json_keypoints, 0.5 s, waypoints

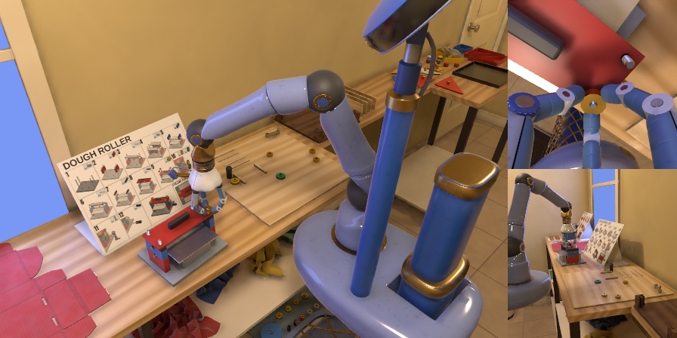R 374 311 130, 0 1 -100, 20 -98 -1, 20, tips 0 -17 146, 16 9 146, -16 9 146. Base. Camera -396 796 909, 62 -53 -58, -66 -75 -1
{"arm": {"points": [374.3, 310.7, 250.1, 370.5, 331.0, 130.2, 378.5, 291.8, 130.0], "thumb": [0.0, -17.5, 145.5], "index": [15.7, 9.1, 145.8], "middle": [-16.2, 8.7, 145.8]}, "base": [0.0, 0.0, 0.000]}

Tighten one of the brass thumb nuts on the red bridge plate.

{"arm": {"points": [374.6, 310.7, 250.9, 383.3, 320.9, 131.0, 366.8, 301.8, 130.8], "thumb": [0.0, -10.6, 142.5], "index": [5.5, 4.5, 140.8], "middle": [-6.5, 2.0, 140.7]}, "base": [0.1, 0.2, 0.000]}
